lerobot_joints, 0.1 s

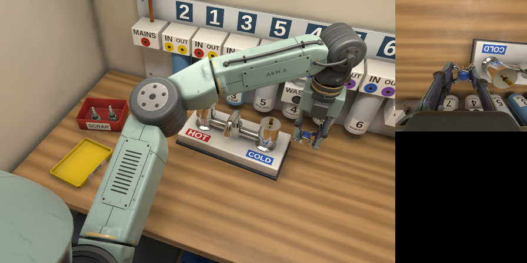R joints -10 112 83 71 -109 -103 118, 746 -272 125, 0 0 -100, 3 100 0, 37. Torso joints 584. Camera 154 -194 689, 65 23 -72, 34 -94 1
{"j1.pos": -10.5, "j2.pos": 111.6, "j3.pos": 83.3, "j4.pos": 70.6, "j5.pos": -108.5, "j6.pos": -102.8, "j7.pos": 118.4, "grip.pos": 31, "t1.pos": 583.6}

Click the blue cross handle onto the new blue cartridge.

{"j1.pos": -13.0, "j2.pos": 115.7, "j3.pos": 83.0, "j4.pos": 67.8, "j5.pos": -111.7, "j6.pos": -105.3, "j7.pos": 103.1, "grip.pos": 0, "t1.pos": 583.4}
